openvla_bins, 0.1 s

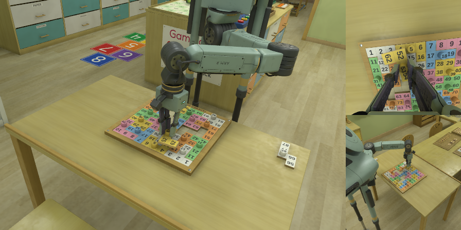R -13 47 877, -8 83 56, -79 -39 47, 19. Base. Camera 603, 8 -82 -56

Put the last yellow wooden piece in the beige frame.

134 125 133 130 106 113 27 128 128 128
